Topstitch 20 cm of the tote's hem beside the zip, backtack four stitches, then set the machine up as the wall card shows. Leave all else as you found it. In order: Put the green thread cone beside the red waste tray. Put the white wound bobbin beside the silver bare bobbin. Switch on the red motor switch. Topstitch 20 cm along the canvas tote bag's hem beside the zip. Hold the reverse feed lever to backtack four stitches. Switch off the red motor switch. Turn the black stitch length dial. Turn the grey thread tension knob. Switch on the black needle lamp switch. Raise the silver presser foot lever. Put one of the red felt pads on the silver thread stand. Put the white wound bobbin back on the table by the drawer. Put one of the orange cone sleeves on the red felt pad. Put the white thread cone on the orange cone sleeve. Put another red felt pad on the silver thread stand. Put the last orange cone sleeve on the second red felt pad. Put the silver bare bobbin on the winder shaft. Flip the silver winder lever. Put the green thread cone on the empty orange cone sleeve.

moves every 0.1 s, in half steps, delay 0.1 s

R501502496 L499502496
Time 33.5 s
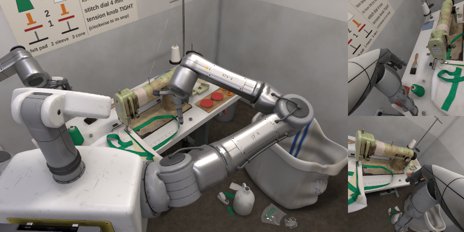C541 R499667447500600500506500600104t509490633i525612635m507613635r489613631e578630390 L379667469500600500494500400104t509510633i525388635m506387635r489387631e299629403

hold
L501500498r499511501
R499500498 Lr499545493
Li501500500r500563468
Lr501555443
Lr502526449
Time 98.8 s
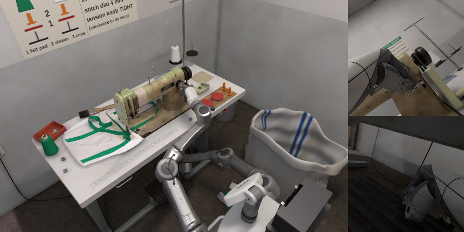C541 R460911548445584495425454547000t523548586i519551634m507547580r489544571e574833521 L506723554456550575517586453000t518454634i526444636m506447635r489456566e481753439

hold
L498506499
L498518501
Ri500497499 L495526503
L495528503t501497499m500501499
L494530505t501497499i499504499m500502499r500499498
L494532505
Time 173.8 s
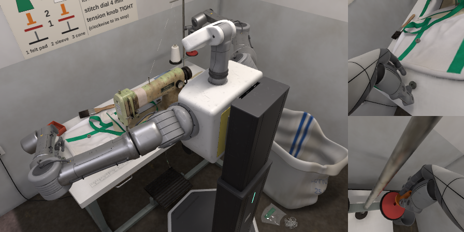C541 R525711678500600500483500599006t517538634i525560635m506561635r489547560e583652584 L350746464500600500499500400017t516473622i518426623m507453580r489457571e397669372

R501534498t497509497
R501526498t497509497
R501514496t498504499i500497499m500498499
Rt500499500i500499500m500499500
Ri500501500m500501500
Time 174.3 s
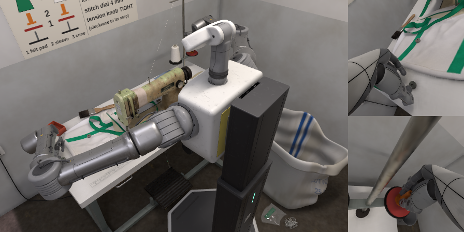C541 R525720678500600500483500599006t517538634i526560635m506561635r489547560e582657584 L350746464500600500499500400017t516473622i518426623m507453580r489457571e397669372

Rm500501500
Rt500499500i500502500m500501500
Rm500502500
Rt499495500i500505500m500506500
Rt499493500i500509500m500511500r500498505
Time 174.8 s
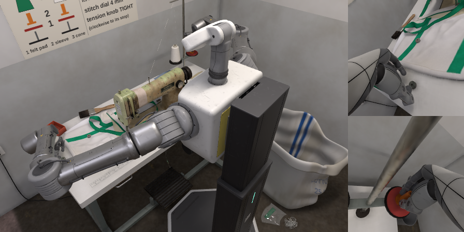C541 R525720678500600500483500599010t516536634i526562635m506562635r489547560e583657584 L350746464500600500499500400017t516473622i518426623m507453580r489457571e397669372

Rm500508500
Rr500499506
Rt500499500r500499506
Rr500499505
Rr500499504
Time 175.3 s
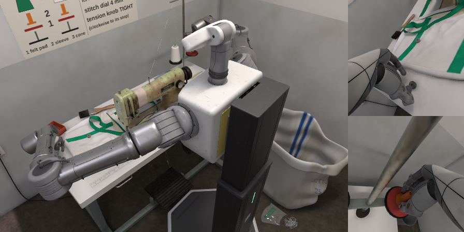C541 R525720678500600500483500599026t515530634i526571635m507572635r489545566e583657584 L350746464500600500499500400017t516473622i518426623m507453580r489457571e397669372

hold
hold
R501444498
R504396495501500502500t500498500i500503500m500502500
R512386481513496512500t499494500i500506500m500505500
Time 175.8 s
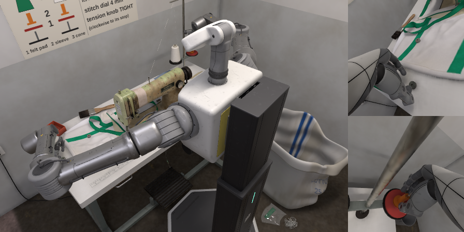C541 R525716678500600500483500599026t515529634i526571635m507572635r489544571e583655584 L350746464500600500499500400017t516473622i518426623m507453580r489457571e397669372

R518404459527490522500t499491500i500509500m500509500
R524418434531486528500t498490500i500510500m500511500
R520424412531484530500t498489500i500511500m500511500
R504434395524486524500t498489500i500511500m500511500
R483442389516488517500t498489500i500511500m500511500
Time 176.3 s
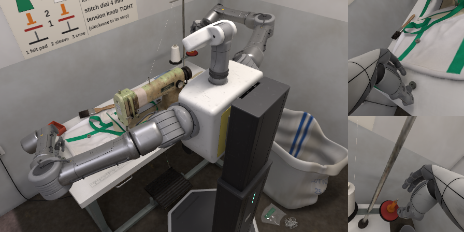C541 R529688664478594525477470593053t513516634i526586636m507586635r489544571e611639575 L350746464500600500499500400017t516473622i518426623m507453580r489457571e397669372

R456454393507490510500t499492500i500508500
R431464407501492504500
R407482439492494498500
R392498479485496494500
R395520525479498487500
